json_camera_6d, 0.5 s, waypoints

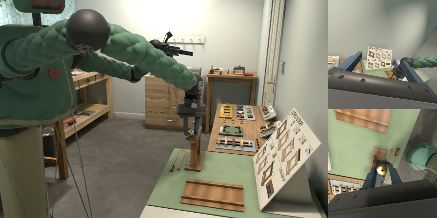R 115 98 1218, -1 96 27, -97 5 -22, 34. L 101 -287 1453, 73 26 -63, -66 5 -75, 110. Base. Camera 597, 1 -96 -27
{"right": {"position": [0.115, 0.098, 1.218], "rotation": [0.228, 0.264, -0.937, -0.974, 0.053, -0.222], "gripper": 0.034}, "left": {"position": [0.101, -0.287, 1.453], "rotation": [0.164, -0.965, -0.204, -0.660, 0.047, -0.750], "gripper": 0.110}, "base": [0.000, 0.000, 0.000]}

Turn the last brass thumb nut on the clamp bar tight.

{"right": {"position": [0.115, 0.098, 1.218], "rotation": [0.972, 0.069, -0.227, -0.237, 0.258, -0.937], "gripper": 0.034}, "left": {"position": [0.101, -0.287, 1.453], "rotation": [0.163, -0.965, -0.205, -0.660, 0.048, -0.749], "gripper": 0.110}, "base": [0.000, 0.000, 0.000]}
